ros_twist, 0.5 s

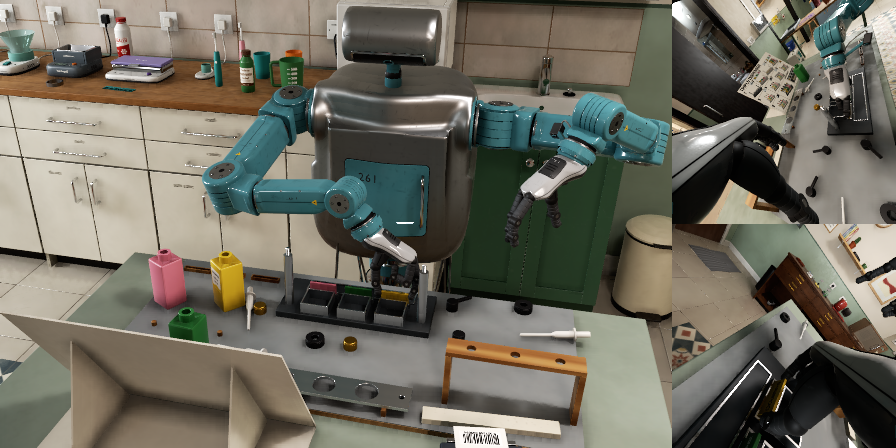R 446 77 61, 12 1 -99, 1 100 1, 34, tips 16 12 124, 15 79 126, 6 45 63. L 472 324 246, 0 0 -100, -72 70 0, 96, tips 15 10 124, 23 -99 125, 6 -103 125. Base. Camera 1622 247 834, -86 -21 -46, -24 97 0

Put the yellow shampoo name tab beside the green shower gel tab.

right_twist: {linear: {x: 0.000, y: 0.000, z: 0.017}, angular: {x: 0.00, y: 0.00, z: 0.00}}
right_gripper: {position: 0.041}
right_thumb: {thumb_x: 0.000, thumb_y: -0.018, thumb_z: 0.000}
right_index: {index_x: 0.000, index_y: 0.019, index_z: 0.000}
right_middle: {middle_x: 0.000, middle_y: 0.000, middle_z: 0.000}
left_twist: {linear: {x: 0.124, y: -0.123, z: -0.137}, angular: {x: 0.08, y: -0.06, z: 0.48}}
left_gripper: {position: 0.057}
left_thumb: {thumb_x: 0.000, thumb_y: -0.021, thumb_z: 0.000}
left_index: {index_x: 0.001, index_y: 0.040, index_z: 0.000}
left_middle: {middle_x: 0.000, middle_y: 0.039, middle_z: 0.000}
cmd_vel: {linear: {x: 0.000, y: 0.000}, angular: {z: 0.000}}
